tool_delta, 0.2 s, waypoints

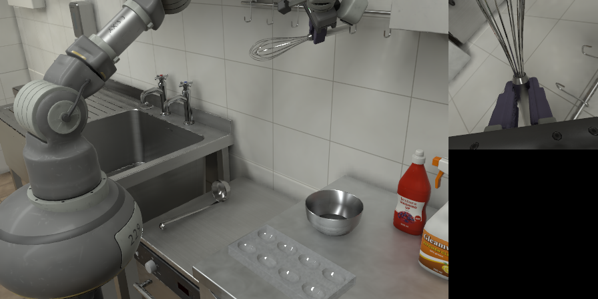R 233 215 1167, 9 73 68, -27 -64 72, 19. Camera 1586, -2 42 91, 100 5 0

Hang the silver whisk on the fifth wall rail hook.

R502492511498497498481
